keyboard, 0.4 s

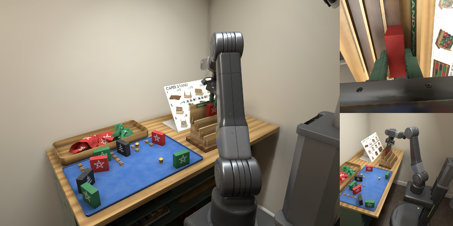R 235 410 1167, -8 99 13, -53 -15 83, 26. Base. Camera 618, -1 36 93, 100 2 0

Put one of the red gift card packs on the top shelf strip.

> f16 q1 x10
